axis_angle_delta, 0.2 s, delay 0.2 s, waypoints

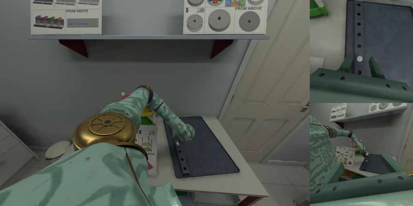R 344 -162 443, 1 100 -7, 99 0 17, 110. L 418 453 106, 27 46 -84, 85 -53 -1, 48. Base. Head 66 32. Camera 64 82 695, 35 77 -53, 91 -41 0

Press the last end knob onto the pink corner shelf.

right position: 0.0 0.0 0.0; rotation: 0.87 -0.31 0.37 0.1
left position: -0.1 0.1 -2.3; rotation: -0.44 -0.69 -0.57 0.4
base: 0.0 0.0 0.0
head: -0.2 0.1
